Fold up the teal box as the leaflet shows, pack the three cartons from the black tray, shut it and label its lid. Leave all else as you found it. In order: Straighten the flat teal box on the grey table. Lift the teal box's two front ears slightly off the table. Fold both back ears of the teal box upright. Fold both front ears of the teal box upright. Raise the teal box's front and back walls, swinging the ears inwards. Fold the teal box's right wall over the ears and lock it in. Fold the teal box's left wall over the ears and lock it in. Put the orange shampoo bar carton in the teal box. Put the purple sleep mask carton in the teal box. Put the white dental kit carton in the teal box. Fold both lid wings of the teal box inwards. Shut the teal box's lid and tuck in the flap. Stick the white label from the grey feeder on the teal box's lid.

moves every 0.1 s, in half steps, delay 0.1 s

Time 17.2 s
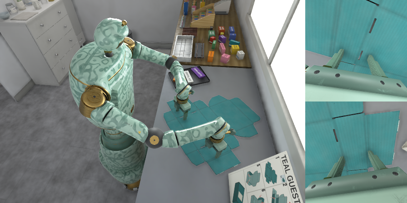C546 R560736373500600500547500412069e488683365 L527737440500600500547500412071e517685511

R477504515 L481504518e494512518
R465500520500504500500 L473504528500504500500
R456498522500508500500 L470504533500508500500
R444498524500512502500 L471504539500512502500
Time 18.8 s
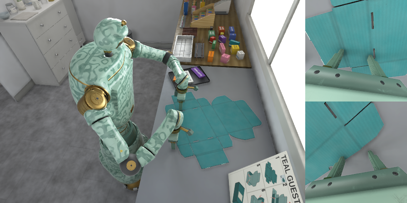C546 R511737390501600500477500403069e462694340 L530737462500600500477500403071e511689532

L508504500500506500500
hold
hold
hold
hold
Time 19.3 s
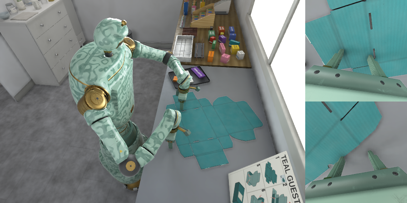C546 R510737391501600500473500404069e461694339 L532737462500600500473500404071e511689531

R502500502
hold
R502500502
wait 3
R500502500
R500506500
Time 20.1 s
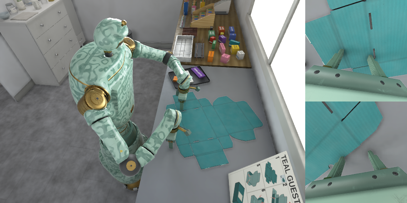C546 R510737391501600500473500404069e461694339 L532737462500600500473500404071e511689531

hold
hold
R500504500
R500508500
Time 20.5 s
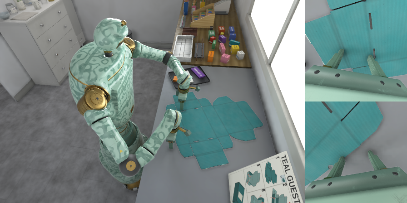C546 R510738391501600500473500404069e461694339 L532737462500600500473500404071e511689531

hold
hold
R488508509498506502500 L503504504500506500500
R473508518498512502500 L504504507500512500500
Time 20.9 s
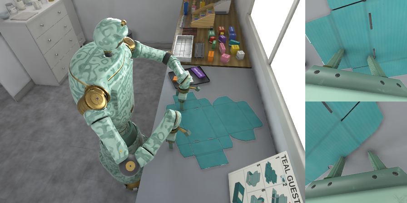C546 R510738391501600501473501404069e461694339 L532737462500600500472500404071e511689531

R457508529498518502500 L504504511500518500500
R449508537498522502500e497508505 L507504513500522500500
R442508543499524504500e502510510 L507504513500526500500
R440508545499526506500e507508513 L509504512500528500500
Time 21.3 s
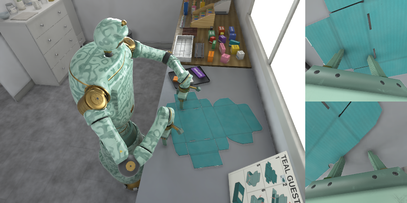C546 R502738398503600500459501409069e460695339 L533737464500600500459500409071e511689533

R441508549499528506500 L510504510500528500500
R442506553501528504500 L510504508500528500500
R446506552503526504500 L508504507500526500500
R449506550503526504500 L507504505500526500500
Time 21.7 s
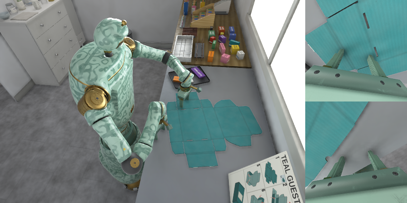C546 R491738407502600498442500419069e463695342 L535737466500600500441500419071e510689534

R460506541503522504500 L507504503500522500500
R471506535505518503500 L505504503500516500500
R478506523505510503500 L502504502
L500504502500504500500
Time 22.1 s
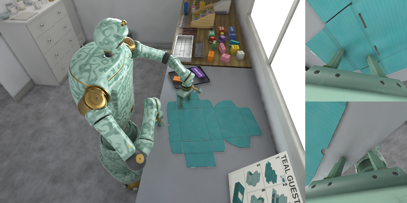C546 R485738414501600498431500427069e467695345 L536737467500600500431500427071e510690534

R491504508
L500504500
hold
R497502505
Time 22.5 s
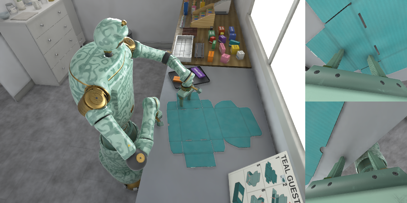C546 R484738415501600499431500428068e468695346 L536737467500600500431500428071e510690534

R497490505e517474494
R502476502500498502500e536442486
R526470486500488500500e526442480
R553472470500478500500e506464478
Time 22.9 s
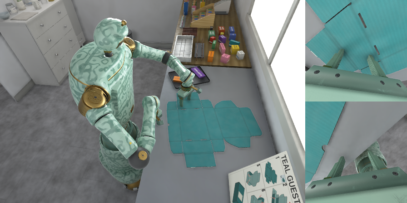C546 R485735415501600499432500427069e471690345 L536737467500600500431500428071e510690534

R579482457502466500500e490486480
R596492449502458500500e487498484
R603498444500456500500e492502493
R605498443500454498500e498504502
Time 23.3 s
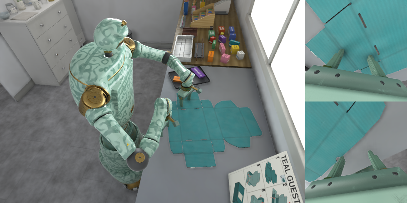C546 R502732405500600500453500412069e471685341 L536737467500600500431500428071e510690534

R605498443500454498500e506504509
R605498443499454496500e512506516
R603498444499456496500e519506523
R593502448499460496500
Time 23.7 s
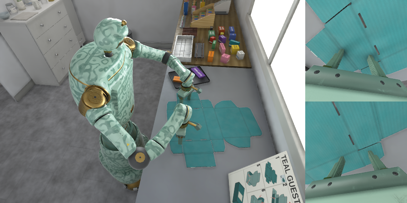C546 R524731393500600500485500401069e472685342 L536737467500600500431500428071e510690534

R568516463500470498500
R539530480500484498500
R517532492
R504524499498498498500
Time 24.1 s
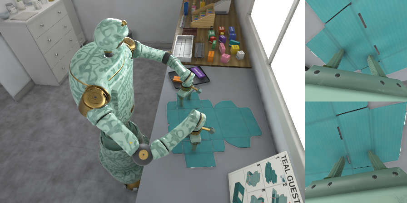C546 R536736385499600501504501400069e475687348 L536737467500600500431500428071e510690534

R500514500
R500506500500500498500
hold
L500504500
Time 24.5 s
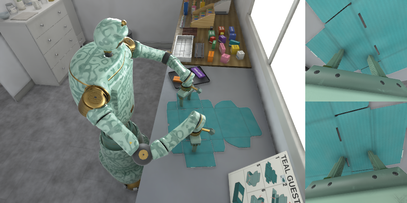C546 R537737385501600500504500400069e475689349 L536737467500600500430500428071e510690534

R498504500
R484504503500506500500 L502504502500506502500
R468504505500512502500 L503504504500512500500
R455504508502518502500 L505504503500518500500
R445504510502522502500 L505504505500522500500
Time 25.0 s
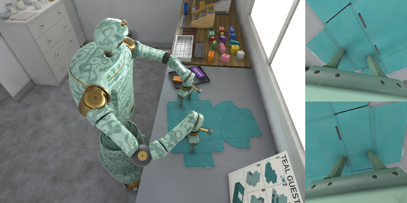C546 R534737386501600499500499400069e474689347 L537737467500600500428500431071e510690534

R439504513502522502500 L507504503500522500500
R439504513502522502500 L504504501500522500500e495510495
R449506511500520502500 L504504499500520500500
R461506510501516504500e481506490 L504504499500516500500
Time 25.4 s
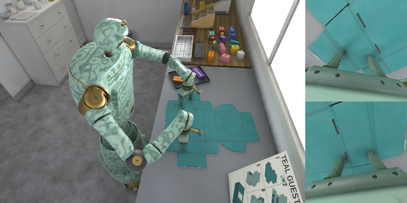C546 R523737388502600500485500401069e468689341 L538737468500600500418500443071e509691534

R475504507503510504500
hold
hold
hold
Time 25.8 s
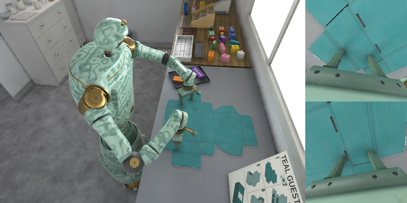C546 R517737389501600499478500402069e466689339 L539737468500600500414500449071e509691533

R498500500 L500492500
R498494500 L498480500500498500500
R498482500 L486470501498484500500
R494472499 L470470502498468502500
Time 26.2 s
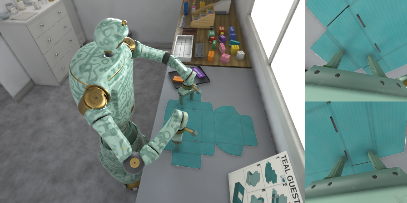C546 R517737389500600500477500403069e466689339 L538735468500600500415500448071e510690534

R481474496502498500500 L458482503496454503500
R463480491504496499500 L449492503496444503500
R452488488506496499500 L446498505497438505500e491498524
R448494484506496499500 L444498506497438505500
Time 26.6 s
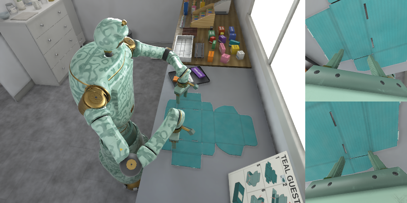C546 R512732388501600502479502402069e464686335 L529731468499600497439497421071e510686538

R454498487506498499500 L448498505496442503500
R465498491504498499500 L456496503496450503500
R476498493504498501500 L466498503496460503500
R483500495 L476500503498472502500
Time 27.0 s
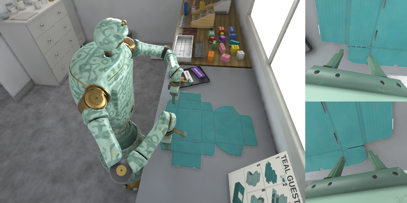C546 R503731385502600506481506402069e455685329 L519731469499600494475494403071e508685543

R491500498 L486500501498486502500
R498500498500500500500
L500500500500500500500
hold
hold
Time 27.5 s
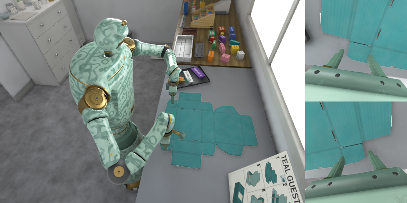C546 R502731385502600507481507402069e453685328 L517731469499600493485493401071e508684545

hold
R498498500
hold
R498500500
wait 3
R498508500 L500508500
R498520502 L500518498
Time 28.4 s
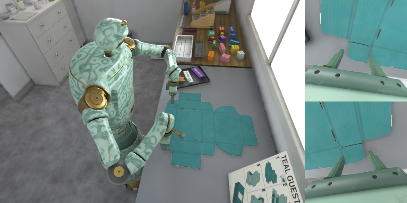C546 R502731385502600507481507402069e453685328 L517731469499600493485493401071e508684545

R498526502500498500500e491522508 L498526498500502500500
R498526502 L498528498
R500522502 L498524498
R500518502 L500518498e491518498
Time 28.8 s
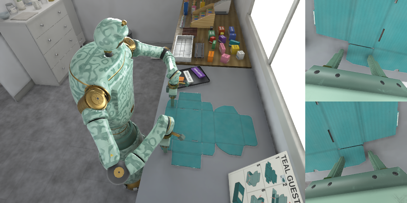C546 R501737385501600507482507402069e451688329 L517737469499600493484493402071e506688544

hold
hold
R500508508 L498510492
R501508516 L495508485
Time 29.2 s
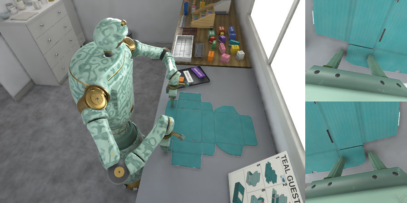C546 R501737385501600506482506402069e452689330 L516737469499600495484495402071e506689543

R500506520 L494508481
R501506522 L496506480
R501500516 L497500484494500501497
R502492512 L498492488
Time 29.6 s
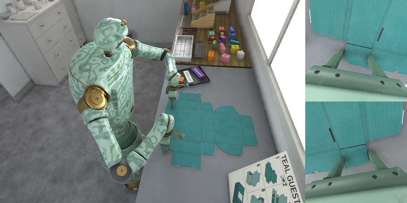C546 R501737388501600504482504402070e454689331 L516737467499600496484496401072e507689541

R502480508 L498480490
R500470510 L496470491
R499466515 L493466487
R500466518 L495468485
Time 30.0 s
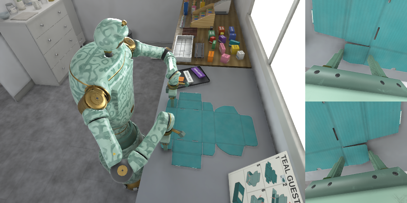C546 R502733388501600505482505402070e455687330 L516733466500600495484495401072e509687541

R501468522 L494470481
R500472518502500500460 L495472485496500501460
R496482491496498501460 L501480512504500501460
R491494465493498504460e485490485 L504492536508500500460e494488522
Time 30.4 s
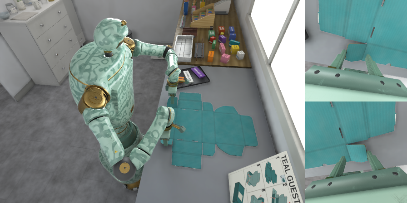C546 R502726389502600502482503402046e459683330 L516726466500600497484497401042e512682539

R489518447496500503468 L507516554504500501467
R489522439 L507520564500500500500
R489532457 L504532546
R495544478 L502544520
